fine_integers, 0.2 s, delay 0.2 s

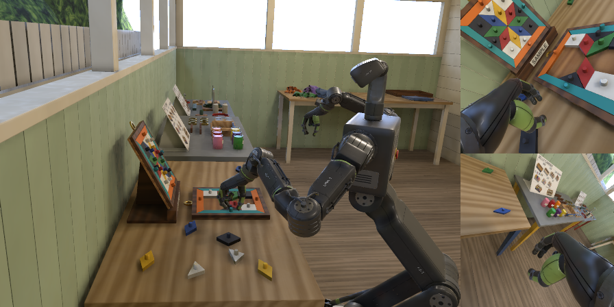R 348 -407 226, 1 1 -100, 93 -36 0, 31, tips 15 24 124, 24 70 125, 6 70 125, -10 40 66, -22 39 59. L 427 303 83, 0 -1 -100, -100 -5 0, 31, tips 15 -24 124, 23 -70 125, 6 -70 126, -10 -40 66, -21 -39 59. Base. Camera -149 1552 666, 41 -87 -27, -90 -44 3
34771,-40724,22569,-25860,-17804,-151,3116,1471,2369,12401,2377,6962,12520,600,7008,12503,-1014,4012,6610,-2166,3897,5922,42722,30309,8307,22709,-21620,32,3067,1456,-2396,12436,2341,-6951,12516,583,-6974,12555,-964,-4027,6626,-2132,-3872,5929,0,0,0

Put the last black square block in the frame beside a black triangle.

34746,-40718,22566,-25869,-17802,-128,3134,1483,2348,12403,2375,6966,12518,679,7007,12500,-1019,4006,6611,-2138,3901,5931,40693,35832,8345,21620,-22714,22,3072,1467,-2376,12439,2340,-6957,12514,581,-6981,12552,-966,-4028,6637,-2066,-3881,5871,6,-8,-3
